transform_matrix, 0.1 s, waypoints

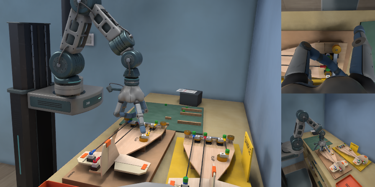R 441 -121 865, 2 0 -100, 66 75 1, 0, tips 0 -6 121, 105 0 152, 0 7 121, -106 0 152. Base. Camera 848 -1126 1254, -34 91 -24, 93 35 4
matrix: -0.749 0.662 0.015 0.441 0.663 0.749 0.000 -0.121 -0.012 0.010 -1.000 0.865; gripper: 0.000; thumb: 0.000 -0.006 0.121; index: 0.105 0.000 0.152; middle: 0.000 0.007 0.121; ring: -0.106 0.000 0.152
base: 0.000 0.000 0.000

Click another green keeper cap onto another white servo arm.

matrix: -0.750 0.662 0.005 0.440 0.662 0.750 0.001 -0.121 -0.003 0.004 -1.000 0.866; thumb: 0.000 -0.004 0.124; index: 0.104 0.000 0.153; middle: 0.000 0.002 0.123; ring: -0.106 0.000 0.151
